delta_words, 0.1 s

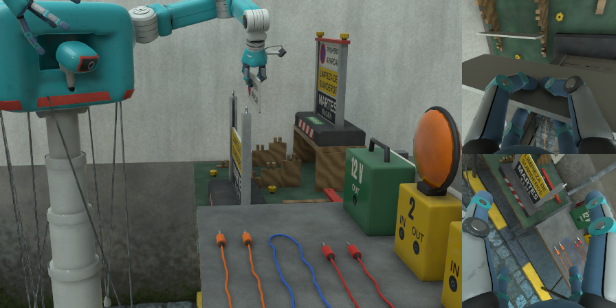R -405 4 1217, 69 61 39, 48 3 -88, 126, tips 0 -73 123, 72 0 123, 0 72 123, -72 0 123. L 73 191 1656, -2 92 39, 76 27 -59, 7, tips 0 11 122, 13 0 120, 0 -9 122, -9 0 122. Base. Camera 1300, 0 25 97, 100 0 0

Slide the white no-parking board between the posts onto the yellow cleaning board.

R right 0 L left 14 up 28 near 46 tipaway 0 close 7t500482489i483503490m499519487r521503485 B500500500
